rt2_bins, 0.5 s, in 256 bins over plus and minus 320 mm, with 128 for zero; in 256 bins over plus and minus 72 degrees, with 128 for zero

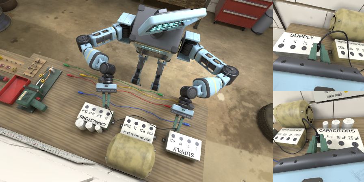R 705 -133 1023, 86 28 -42, 32 -95 1, 12. L 699 278 1019, 89 -2 -45, -5 -100 -5, 12. Base. Camera 956 83 1777, -46 -9 -88, -32 95 7

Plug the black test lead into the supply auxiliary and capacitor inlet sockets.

0 134 131 125 129 127 127 255 134 128 125 125 125 131 255 128 128 128
